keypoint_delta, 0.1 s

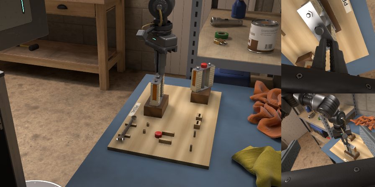R -194 61 792, 76 23 60, 58 15 -80, 110. L 66 412 966, 1 100 0, -53 1 85, 9. Base. Camera 558, 0 46 89, 100 -1 0

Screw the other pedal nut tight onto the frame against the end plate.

R500500500 L500500500509500495492500506
